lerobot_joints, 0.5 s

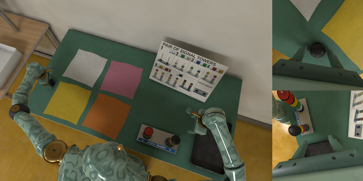R joints 130 70 -95 109 157 -124 -4, 439 -329 1078, 1 17 -99, 100 0 1, 72. L joints 88 73 -88 59 121 -94 -47, 470 632 838, -1 0 -100, -87 -50 1, 70. Torso joints 252. Base. Camera 193 -110 2005, 33 12 -94, 32 -95 0
{"right_j1.pos": 129.5, "right_j2.pos": 69.7, "right_j3.pos": -94.8, "right_j4.pos": 109.1, "right_j5.pos": 156.7, "right_j6.pos": -124.1, "right_j7.pos": -3.7, "right_grip.pos": 65, "left_j1.pos": 88.0, "left_j2.pos": 73.4, "left_j3.pos": -88.4, "left_j4.pos": 59.1, "left_j5.pos": 120.7, "left_j6.pos": -94.0, "left_j7.pos": -46.6, "left_grip.pos": 64, "t1.pos": 252.1, "forward.pos": 0.0, "left.pos": 0.0, "turn_left.pos": 0.0}

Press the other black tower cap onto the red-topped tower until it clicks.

{"right_j1.pos": 129.5, "right_j2.pos": 69.7, "right_j3.pos": -94.9, "right_j4.pos": 109.1, "right_j5.pos": 156.7, "right_j6.pos": -124.1, "right_j7.pos": -3.7, "right_grip.pos": 65, "left_j1.pos": 87.2, "left_j2.pos": 73.6, "left_j3.pos": -88.4, "left_j4.pos": 59.6, "left_j5.pos": 120.2, "left_j6.pos": -92.5, "left_j7.pos": -47.0, "left_grip.pos": 61, "t1.pos": 252.1, "forward.pos": 0.0, "left.pos": 0.0, "turn_left.pos": 0.0}
